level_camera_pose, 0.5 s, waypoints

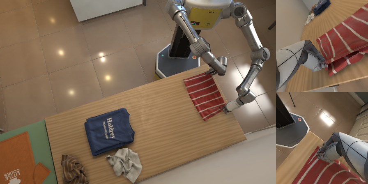R 621 1623 746, -52 84 -17, 77 55 33, 0, tips 17 42 135, 27 51 135, 7 53 137, -11 51 132. L 721 1623 421, 1 100 -2, 87 0 49, 0, tips 17 -40 134, 23 -54 135, 6 -47 133, -11 -51 131. Base. Camera 2459, 0 94 33, 100 0 0
R655906436448584483577555533000t500500500i500500500m500500500r500500500 L680906355501600498587500549000t500500500i500500500m500500500r500500500 B500500500

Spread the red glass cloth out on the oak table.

R657909437446582481576557532009t499493499i499515501m499510498r500512500 L681909355500600500587500549010t499506499i502487500m501482502r500485500
